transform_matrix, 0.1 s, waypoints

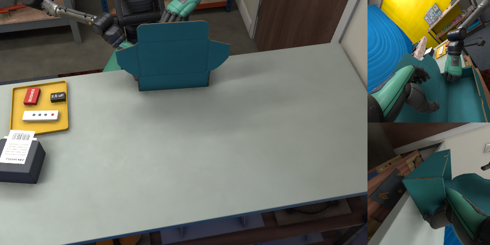R 540 -74 823, 62 -6 -78, 10 100 0, 3, tips 16 35 123, 22 54 125, 4 53 125, -12 54 121, -28 53 109. L 533 54 1005, 20 -17 -96, -35 91 -23, 66, tips 15 -6 125, 21 -87 126, 4 -87 126, -13 -88 122, -27 -89 109. Base. Camera 1480 -145 1885, -55 14 -82, 23 97 1
right matrix: -0.778 0.097 0.621 0.540 0.075 0.995 -0.061 -0.074 -0.624 -0.001 -0.782 0.823; gripper: 0.003; thumb: 0.016 0.035 0.123; index: 0.022 0.054 0.125; middle: 0.004 0.053 0.125; ring: -0.012 0.054 0.121; little: -0.028 0.053 0.109
left matrix: -0.914 -0.351 0.205 0.533 -0.385 0.908 -0.166 0.054 -0.128 -0.230 -0.965 1.005; gripper: 0.066; thumb: 0.015 -0.006 0.125; index: 0.021 -0.087 0.126; middle: 0.004 -0.087 0.126; ring: -0.013 -0.088 0.122; little: -0.027 -0.089 0.109
base: 0.000 0.000 0.000

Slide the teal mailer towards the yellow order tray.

right matrix: -0.771 0.101 0.629 0.542 0.075 0.995 -0.068 -0.077 -0.633 -0.006 -0.774 0.815; gripper: 0.000; thumb: 0.019 0.068 0.107; index: 0.019 0.035 0.115; middle: 0.005 0.042 0.120; ring: -0.012 0.052 0.120; little: -0.027 0.052 0.108
left matrix: -0.806 -0.506 0.308 0.551 -0.577 0.787 -0.216 0.040 -0.133 -0.352 -0.927 1.035; thumb: 0.015 -0.007 0.125; index: 0.021 -0.088 0.126; little: -0.028 -0.090 0.109
base: 0.001 0.000 0.000
